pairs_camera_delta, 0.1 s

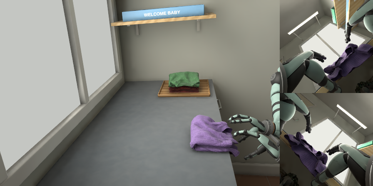R 389 153 1010, -89 43 16, -46 -84 -29, 81, tips 13 -11 103, 18 89 104, 4 90 105. L 363 188 890, -81 30 51, 42 90 14, 81, tips 12 11 103, 18 -89 104, 3 -89 105. Base. Camera 1290, -9 -94 -32

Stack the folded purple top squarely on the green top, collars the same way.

R: position x=-5 y=+1 z=+1 rotation rx=-0.2 ry=+0.3 rz=+0.5 thumb thumb_x=+0 thumb_y=+0 thumb_z=+0 index index_x=+0 index_y=+0 index_z=+0 middle middle_x=+0 middle_y=+1 middle_z=+0 | L: position x=-4 y=+0 z=+2 rotation rx=+0.0 ry=-0.1 rz=+0.0 thumb thumb_x=+0 thumb_y=+0 thumb_z=+0 index index_x=+0 index_y=+0 index_z=+1 middle middle_x=+0 middle_y=+0 middle_z=+0 | base forward=+0 left=+0 turn_left=+0.0
